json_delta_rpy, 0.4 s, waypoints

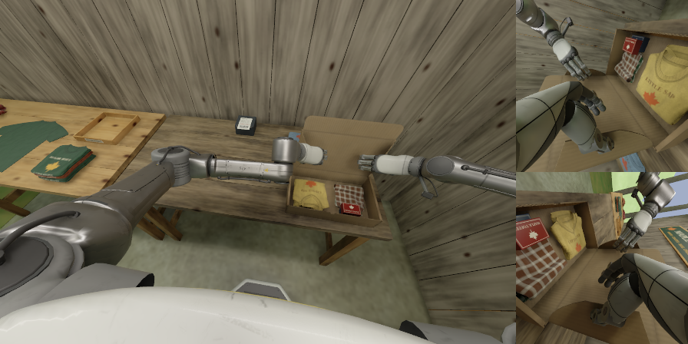R 649 -380 197, 71 -1 -71, 2 100 0, 53, tips 13 17 134, 25 87 135, 6 87 135, -11 88 131. L 655 -127 198, 71 -2 -71, 3 100 0, 55, tips 13 -16 135, 25 -87 136, 6 -87 136, -12 -88 131. Base. Head 9 52. Camera 131 9 735, 61 9 -79, 15 -99 0

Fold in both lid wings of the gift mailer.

{"right": {"position": {"x": -4.1, "y": -20.5, "z": -0.4}, "rotation": {"roll": -0.3, "pitch": -0.5, "yaw": 0.0}, "grip": 0.51, "thumb": {"thumb_x": 0.2, "thumb_y": 0.0, "thumb_z": 0.0}, "index": {"index_x": 0.0, "index_y": 0.2, "index_z": 0.0}, "middle": {"middle_x": 0.0, "middle_y": 0.1, "middle_z": 0.0}, "ring": {"ring_x": 0.0, "ring_y": 0.2, "ring_z": 0.0}}, "left": {"position": {"x": -4.2, "y": 20.6, "z": -0.6}, "rotation": {"roll": 0.0, "pitch": 0.1, "yaw": 0.0}, "grip": 0.51, "thumb": {"thumb_x": 0.3, "thumb_y": -2.3, "thumb_z": -0.6}, "index": {"index_x": 0.1, "index_y": -0.2, "index_z": 0.0}, "middle": {"middle_x": -0.1, "middle_y": 0.1, "middle_z": 0.1}, "ring": {"ring_x": 0.0, "ring_y": -0.2, "ring_z": 0.0}}, "base": {"forward": 0.1, "left": 0.1, "turn_left": 0.0}}
